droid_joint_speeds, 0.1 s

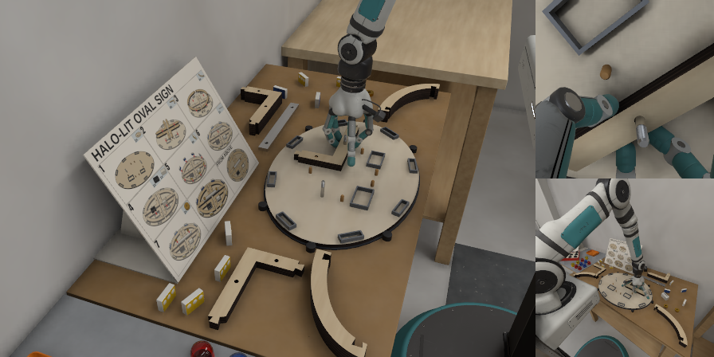R joints 18 52 110 4 18 -17, 497 -125 33, 1 1 -100, 100 -8 1, 36, tips 0 -22 148, 113 -36 129, 16 23 147, -15 23 147, -113 -36 129. Torso joints 858. Base. Camera 377 1045 786, 22 -77 -60, -96 -27 -1

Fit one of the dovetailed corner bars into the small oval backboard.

[-0.07, -0.26, 0.17, -0.03, 0.08, -0.07, 0.72, 0.000, -0.054, 0.000, 0.000, 0.000, 0.000, 0.024, 0.022, 0.000, -0.023, 0.023, 0.000, 0.000, 0.000, 0.000, 0.001, 0.000, 0.000, 0.00]
